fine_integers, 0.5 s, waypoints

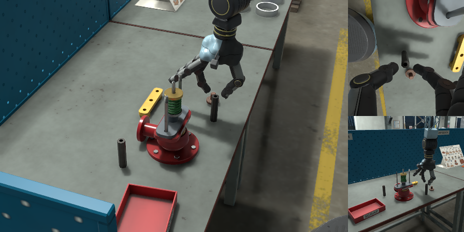R 628 86 115, 6 0 -100, 100 6 6, 32, tips 0 -29 176, 30 125 157, 0 26 178, -30 119 162. Camera 277 1169 881, 32 -72 -61, -91 -42 1
62772,8555,11516,21181,22578,631,3183,0,-2884,17561,3034,12453,15720,0,2629,17785,-3034,11926,16176

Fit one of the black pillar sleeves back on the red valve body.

62775,8553,9018,21303,22445,650,2361,0,-2484,17561,3034,12438,15739,0,2229,17785,-3034,12496,15702
